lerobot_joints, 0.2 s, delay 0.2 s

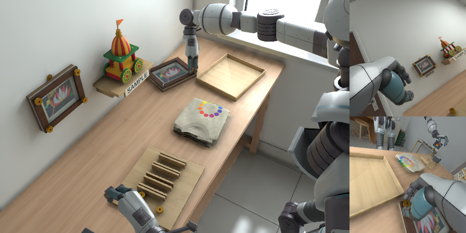R joints 93 35 -82 32 115 -96 -124, 797 -431 55, 0 -1 -100, -47 88 -1, 20, tips 22 39 152, 33 79 154, 9 78 154. L joints 122 112 -129 129 -81 -20 150, 534 472 247, 75 -15 -64, -63 13 -77, 24, tips 21 -35 153, 30 -80 155, 6 -80 155. Torso joints 490. Base. Camera 115 820 1112, 38 -60 -71, -85 -53 -1
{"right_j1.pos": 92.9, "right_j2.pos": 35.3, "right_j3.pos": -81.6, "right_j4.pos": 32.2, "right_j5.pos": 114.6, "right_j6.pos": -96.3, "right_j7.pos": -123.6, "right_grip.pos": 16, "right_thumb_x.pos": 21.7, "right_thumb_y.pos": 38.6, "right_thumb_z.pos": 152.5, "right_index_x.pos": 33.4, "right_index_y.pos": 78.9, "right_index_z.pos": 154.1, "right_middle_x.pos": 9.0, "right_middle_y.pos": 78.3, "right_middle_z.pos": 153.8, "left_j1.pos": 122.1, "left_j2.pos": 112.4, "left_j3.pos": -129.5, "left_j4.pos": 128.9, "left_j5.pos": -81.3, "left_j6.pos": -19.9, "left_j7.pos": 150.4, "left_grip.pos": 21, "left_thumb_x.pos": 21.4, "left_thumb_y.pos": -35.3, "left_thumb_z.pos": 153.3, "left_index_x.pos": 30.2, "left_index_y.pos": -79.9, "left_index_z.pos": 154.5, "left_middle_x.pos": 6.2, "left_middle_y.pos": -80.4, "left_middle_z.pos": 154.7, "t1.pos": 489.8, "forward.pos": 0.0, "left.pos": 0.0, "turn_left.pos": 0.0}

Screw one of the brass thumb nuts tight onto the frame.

{"right_j1.pos": 89.6, "right_j2.pos": 43.5, "right_j3.pos": -77.8, "right_j4.pos": 45.3, "right_j5.pos": 117.8, "right_j6.pos": -83.0, "right_j7.pos": -102.8, "right_grip.pos": 1, "right_thumb_x.pos": 22.6, "right_thumb_y.pos": 51.6, "right_thumb_z.pos": 149.4, "right_index_x.pos": 32.5, "right_index_y.pos": 70.8, "right_index_z.pos": 152.4, "right_middle_x.pos": 8.2, "right_middle_y.pos": 71.2, "right_middle_z.pos": 151.7, "left_j1.pos": 122.1, "left_j2.pos": 112.5, "left_j3.pos": -129.5, "left_j4.pos": 129.0, "left_j5.pos": -81.0, "left_j6.pos": -19.9, "left_j7.pos": 150.1, "left_grip.pos": 20, "left_thumb_x.pos": 21.3, "left_thumb_y.pos": -34.9, "left_thumb_z.pos": 153.3, "left_index_x.pos": 30.2, "left_index_y.pos": -79.9, "left_index_z.pos": 154.5, "left_middle_x.pos": 6.2, "left_middle_y.pos": -80.5, "left_middle_z.pos": 154.8, "t1.pos": 490.2, "forward.pos": -0.1, "left.pos": 0.0, "turn_left.pos": 0.0}
